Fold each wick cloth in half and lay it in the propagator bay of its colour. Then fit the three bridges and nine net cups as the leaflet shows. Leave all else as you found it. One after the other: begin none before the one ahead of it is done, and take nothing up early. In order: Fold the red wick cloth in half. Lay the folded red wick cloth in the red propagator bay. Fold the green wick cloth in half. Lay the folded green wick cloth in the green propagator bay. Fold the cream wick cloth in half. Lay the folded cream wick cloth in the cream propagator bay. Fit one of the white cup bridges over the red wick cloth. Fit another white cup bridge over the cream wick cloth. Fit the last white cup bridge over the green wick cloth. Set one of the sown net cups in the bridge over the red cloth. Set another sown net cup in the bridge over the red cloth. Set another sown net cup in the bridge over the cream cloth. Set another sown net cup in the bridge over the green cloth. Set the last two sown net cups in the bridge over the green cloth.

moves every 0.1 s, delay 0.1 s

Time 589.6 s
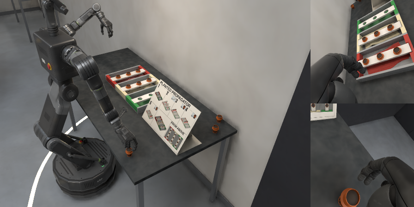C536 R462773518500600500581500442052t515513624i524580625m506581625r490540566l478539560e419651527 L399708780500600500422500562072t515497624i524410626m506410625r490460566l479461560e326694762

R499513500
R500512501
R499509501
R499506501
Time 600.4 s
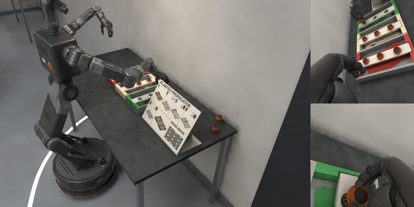C536 R513765672500600500598500518027t516524625i524565626m507568625r490543556l478542551e460704594 L400708780499600500422500562072t515497624i524410626m506410625r490460566l479461560e325694762

R499505498
R499505499
R499506499
R499505499
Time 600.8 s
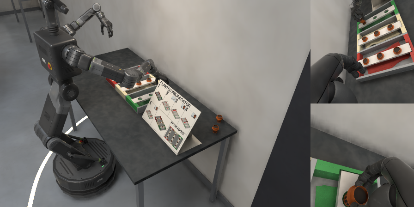C536 R513767672499600500598501517027t516524625i524565626m507568625r490543556l478542551e460705594 L400708780499600500422500562072t515497624i524410626m506410625r490460566l479461560e325694762

R499505499
R499505499
R499505500t500510498m500498499
R499505500e501499503
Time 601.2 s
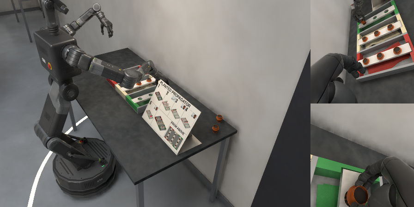C536 R513770672499600500598501517027t516524625i524565626m507568625r490543556l478542551e459706594 L400708780499600499422500562072t515497624i524410626m506410625r490460566l479461560e325694762

R499505500
R500505499
R499505499
R499505499
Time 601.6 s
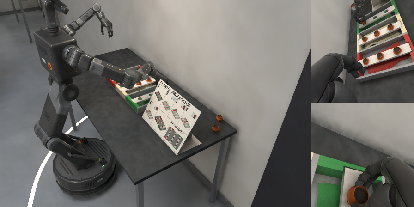C536 R513772672500600500598500517027t515524624i524565626m507568625r490543556l478542551e459706595 L399708780499600499422500562072t515497624i524410626m506410625r490460566l479461560e325694762

R499505499
R500504499
R500503499
R499501499
